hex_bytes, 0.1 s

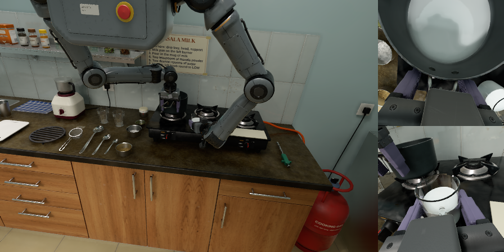R 80 544 1066, -28 21 94, 96 0 28, 69. L -72 504 1137, 2 98 21, 99 0 -11, 75. Base. Camera 693, 3 47 88, 100 -6 0

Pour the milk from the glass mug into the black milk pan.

80080080080080080060580C80C72E7F88A3821334800800800
